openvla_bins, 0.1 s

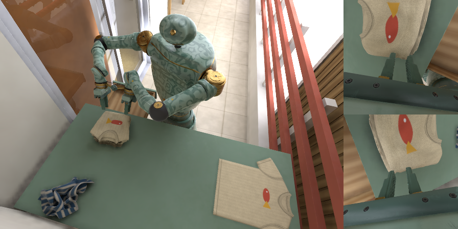R -399 -48 1087, -4 88 47, -15 46 -88, 24. L -265 -21 1082, -24 84 49, 16 -46 87, 24. Base. Camera 1811, 5 -57 -82

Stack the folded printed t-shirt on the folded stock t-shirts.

128 127 122 134 128 128 103 128 127 122 135 130 127 102 128 128 128
